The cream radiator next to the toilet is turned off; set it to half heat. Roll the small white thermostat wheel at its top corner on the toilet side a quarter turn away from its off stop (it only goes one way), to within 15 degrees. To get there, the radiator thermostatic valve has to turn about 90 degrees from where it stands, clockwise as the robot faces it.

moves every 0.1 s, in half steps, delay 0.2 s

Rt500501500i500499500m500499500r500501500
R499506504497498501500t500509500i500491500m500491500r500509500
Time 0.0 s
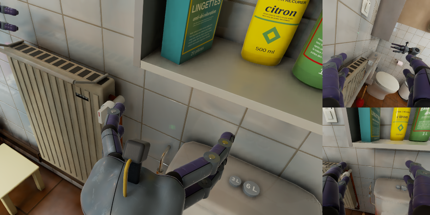C540 R509570314533516593594496468151t522413676i522587676m478587676r478413676e411629231 L395566398596508475478470407152t522588676i522412676m478412676r478588676e288625343

R496514511492492504500t500512500i500488500m500488500r500512500
R492524522485486507500t500511500i500489500m500489500r500511500
R489534530479484509500t500508499i500490499m500490499r500510499
R485544539476480508500t500505500i500489500m500489500r500511500
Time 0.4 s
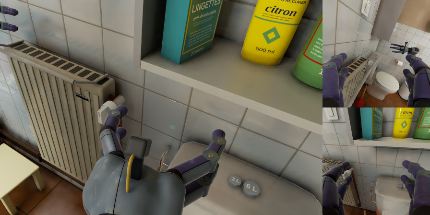C540 R508573316527523594596497473132t522424676i522576676m478576676r478424676e416629227 L395566398596508475478470407152t522588676i522412676m478412676r478588676e288625343

R481552546473478509500t500505500i500489500m500489500r500511500
R476560553471480508500t500506500i500488500m500488500r500512500
R472568558470480506500t500508500i500489500m500489500r500511500
R467572560473482505500t500508500i500489500m500489500r500511500e551488489
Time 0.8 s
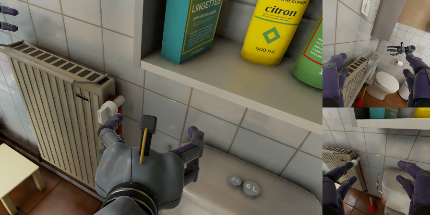C540 R503585326511542590599500489112t522432676i522563676m478563676r478437676e430625220 L395566398596508475478470407152t522588676i522412676m478412676r478588676e288625343

R464574561478488502500t500508500i500488500m500488500r500512500
R460576562485494499500t500509500i500488500m500488500r500512500
R454578560495500496500t500509500i500488500m500488500r500512500
R447578555505506493500t500509500i500488500m500488500r500512500
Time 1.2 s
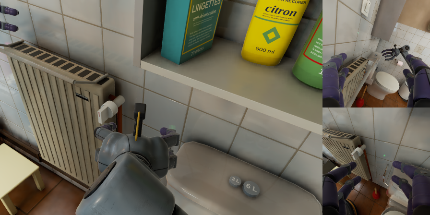C540 R495603340501557582600500498087t522442676i522549676m478549676r478452676e437623218 L395566398596508475478469407152t522588676i522412676m478412676r478588676e288624343

R442576553514512492500t500509500i500490500m500490500r500510500e387504494
R438566547521518491500t500512500i500495500m500495500r500505500
R435550538527522491500t500512500i500496500m500496500r500504500
R436532527531522490500t500507500i500499500m500499500r500501500
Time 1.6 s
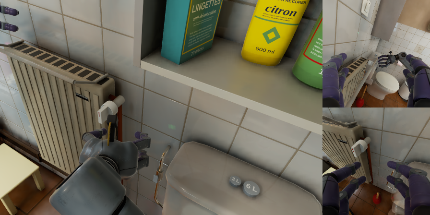C540 R483620352511550586599495490063t522454676i522537676m478537676r478463676e415623216 L395566398596508475478469407152t522588676i522412676m478412676r478588676e288625343

R440512518533522491500t500505499i500488498m500488498r500512498
R448494513533522493500t500504500i500499500m500499500r500501500
R456480509533522493500t500507499i500492498m500492498r500508498
R467476507530522494500t500502501i500505501m500505501r500495501
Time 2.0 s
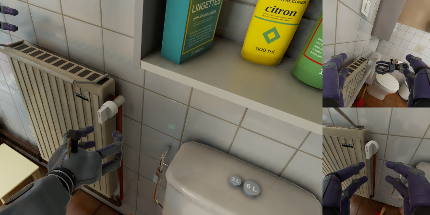C540 R470622357528528592596494473048t522463676i522530675m478530675r478470675e391612210 L395566398596508475478470407152t522588676i522412676m478412676r478588676e288625343

R476478506527520495500
R483480504525516496500t500499500i500505501m500505501r500495501e604494449
R488484504520512497500e586500470
R492486504516510497500e555502489
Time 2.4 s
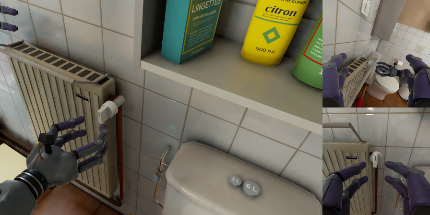C540 R464617359542509590591497458049t522465676i522534676m478534676r478466676e402607199 L395566398596508475478469407152t522588676i522412676m478412676r478588676e288625343

R494490504510506497500e531504497
R497492503505502498500e515504499
R500496500503502499500
R500500500
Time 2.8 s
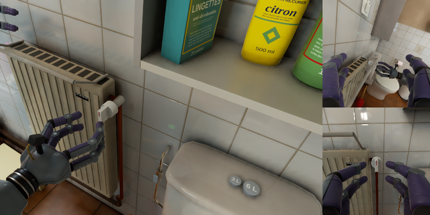C540 R463614359547500589589499453050t522466676i522534676m478534676r478466676e410608197 L395566398596508475478469407152t522588676i522412676m478412676r478588676e288625343

hold
Ri500499500m500499500r500501500
R505500508t500504500i500495500m500495500r500505500
R514500520t500505500
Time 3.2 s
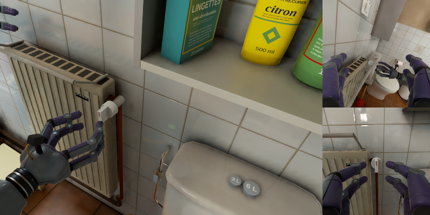C540 R463615360547500588588499453049t522466676i522534676m478534676r478466676e409608198 L395566398596508475478470407152t522588676i522412676m478412676r478588676e288625343

R519500530i500495500m500495500r500505500
R520498537t500504500i500495500m500495500r500505500
R519498535t500504500i500495500m500495500r500505500
R515500527t500504500i500495500m500495500r500505500
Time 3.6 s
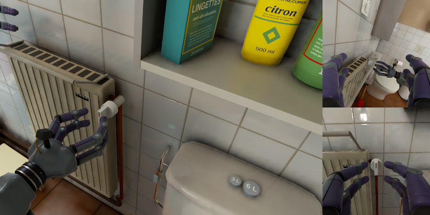C540 R466615366547500588588499453038t522471676i522529676m478529676r478471676e405614206 L395566398596508475478469407152t522588676i522412676m478412676r478588676e288625343

R512500519t500504500i500495500m500495500r500505500
R506500513t500504500i500495500m500495500r500505500
R504498506t500504500
Rt500502500i500496499m500496499r500504499
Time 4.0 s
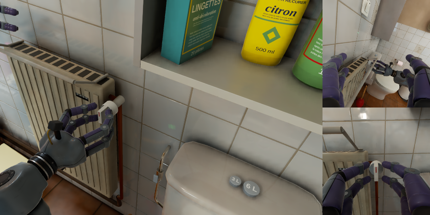C540 R469614371547500588588499453027t522476676i522523676m478523676r478477676e401619213 L395566398596508475478470407152t522588676i522412676m478412676r478588676e288625343

R500500500t500507498i500488496m500488496r500512496
Rt500501500i500497499m500497499r500503499
Rt500507498i500490497m500490497r500510497
Rt500502501i500505502m500504502r500496502
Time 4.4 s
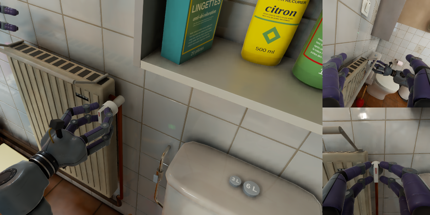C540 R469614371547500588588499453014t522482675i522515674m478515674r478485674e400619214 L395566398596508475478470407152t522588676i522412676m478412676r478588676e288625343

Rt500502501m500504502
Rt500501502i500505502m500505502
Rt500503501
Rt500504500
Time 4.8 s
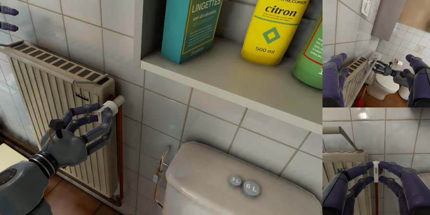C540 R469614371547500588588499453015t522484676i522518676m478518676r478482676e400619214 L395566398596508475478470407152t522588676i522412676m478412676r478588676e288625343

Rt500505500
Rt500505498i500492498m500492498r500507498
Rt500513494i500480492m500480492r500520492
Rt500520489i500470485m500469485r500531485
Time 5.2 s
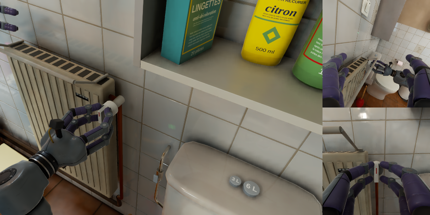C540 R469614371547500588588499453011t522488676i522518676m478518676r478482676e400619214 L395566398596508475478470407152t522588676i522412676m478412676r478588676e288625343

Rt500521488i500470484m500472485r500529484
hold
R501502498505500508500r500528485
R500502496513500522500
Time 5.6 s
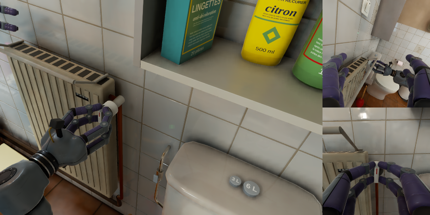C540 R469614371547500588588499453004t522490674i522514674m478512674r478487674e400619214 L395566398596508475478469407152t522588676i522412676m478412676r478588676e288625343

R500502496519500539500
R499502497528500555500
R499502497535500566500e535500485
R499502497540500575500e545500483
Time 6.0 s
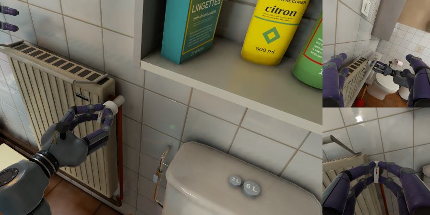C540 R469614371547500588584531455004t522490674i522514674m478512674r478487674e403619213 L395566398596508475478469407152t522588676i522412676m478412676r478588676e288625343

R499502497543500580500
R496500499543500580500
R496500499542500577500
R496500499539500572500
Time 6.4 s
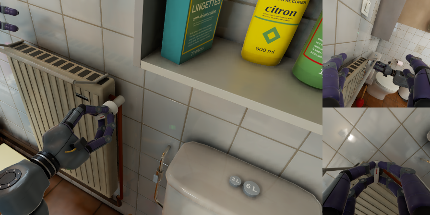C540 R470614371547500588549583474004t522491674i522514674m478512674r478487674e413619210 L395566398596508475478469407152t522588676i522412676m478412676r478588676e288625343

R496500499533500561500
R494498500525500548500
R494498500515500529500
R494498500507500511500
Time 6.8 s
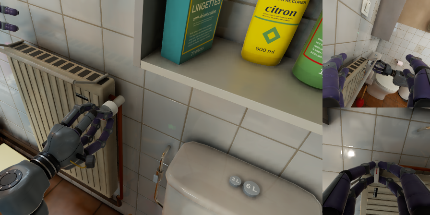C540 R470615371547500588505600497004t522491674i522514674m478512674r478487674e419619209 L395566398596508475478469407152t522588676i522412676m478412676r478588676e288625343

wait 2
Rt500514494i500479491m500481491r500520491
Rt500504498i500494498m500494498r500506498
Rt500499500i500501500m500501500r500499500
Rt500498500i500502500m500502500r500498500
Rt500497500i500503500m500503500r500497500
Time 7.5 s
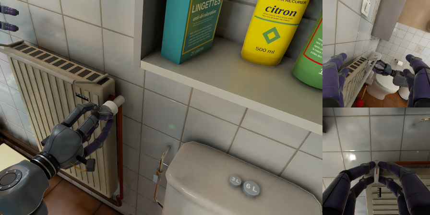C540 R470615371547500588501600500006t523490675i522515675m478513674r478486674e420619208 L395566398596508475478470407152t522588676i522412676m478412676r478588676e288625343

Rt500495500i500503500m500504500r500496500
Rt500489500i500509500m500510501r500491501
Ri500509500m500508501r500493501
Rt500493501i500505501
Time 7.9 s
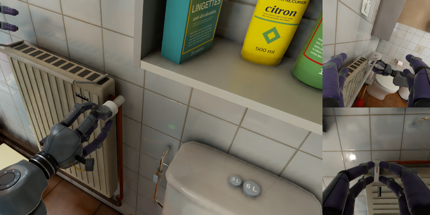C540 R469615371547500588501600500018t523483675i522520675m478518675r478481675e419619208 L395566398596508475478470407152t522588676i522412676m478412676r478588676e288625343

Ri500501501m500502501
R499500497t500493501i500504501m500507501r500493501
R496500488t500486500i500513500m500515500r500485500
R488500476t500483500i500516500m500517500r500482500
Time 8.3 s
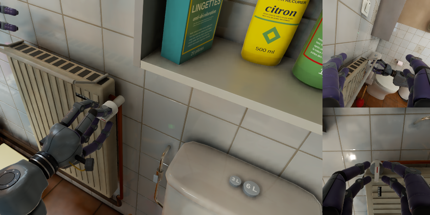C540 R469615371547500588501600500031t523476676i522525676m478524676r478476675e420619208 L395566398596508475478470407152t522588676i522412676m478412676r478588676e288625343

R477500459r500487500
R471500446
R470500438
R467498439
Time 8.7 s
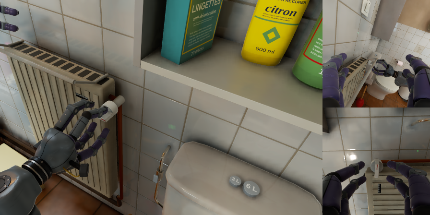C540 R465615364547500588501600500062t523459676i522540676m478540676r478459676e424610198 L395566398596508475478469407152t522588676i522412676m478412676r478588676e288625343

R472498449i500501500
R480500463
R488500476
R492500486
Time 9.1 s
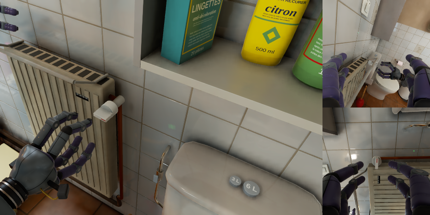C540 R459614352547500588500600500065t523458676i522542676m478542676r478458676e431597188 L395566398596508475478470407152t522588676i522412676m478412676r478588676e288625343

hold
R499500497
hold
hold
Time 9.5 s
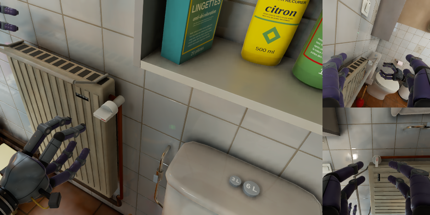C540 R457614349547500588501600500065t523458676i522542676m478542676r478458676e432595186 L395566398596508475478469407152t522588676i522412676m478412676r478588676e288625343

hold
hold
hold
hold
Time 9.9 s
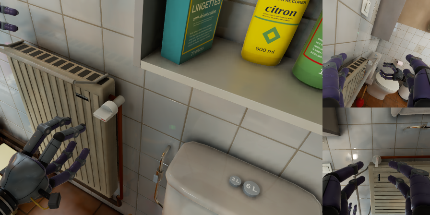C540 R457614349547500588501600500065t523458676i522542676m478542676r478458676e432595186 L395566398596508475478470407152t522588676i522412676m478412676r478588676e288625343

hold
hold
hold
hold
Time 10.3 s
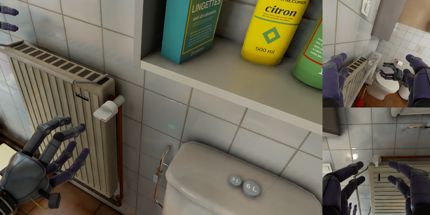C540 R457614349547500588501600500065t523458676i522542676m478542676r478458676e432595186 L395566398596508475478470407152t522588676i522412676m478412676r478588676e288625343

done
